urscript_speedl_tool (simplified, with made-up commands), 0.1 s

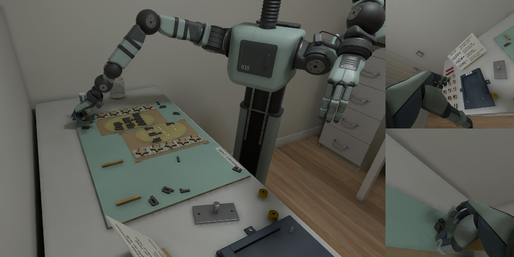R -428 553 949, 0 100 0, -100 0 -5, 23, tips 14 14 91, 14 64 92, 5 36 63, -8 34 55. L 315 237 524, 0 100 0, 52 0 85, 81, tips 13 10 103, 18 -89 104, 3 -89 105, -11 -90 102. Base. Camera 584, 2 50 86, 100 -5 0

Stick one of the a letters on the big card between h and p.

right: speedl(in_tool([0.000, 0.001, 0.025, 0.00, 0.00, 0.00]), a=5)
right: rq_move(182)
right: set_thumb([0.000, 0.000, 0.000])
right: set_index([0.000, 0.000, 0.000])
right: set_middle([0.000, 0.000, 0.000])
right: set_ring([0.000, 0.000, 0.000])
left: speedl(in_tool([0.000, 0.000, 0.000, 0.00, 0.00, 0.00]), a=5)
left: rq_move(0)
left: set_thumb([0.000, 0.000, 0.000])
left: set_index([0.000, 0.000, 0.000])
left: set_middle([0.000, 0.000, 0.000])
left: set_ring([0.000, 0.000, 0.000])
set_base([0.000, 0.000, 0.00])
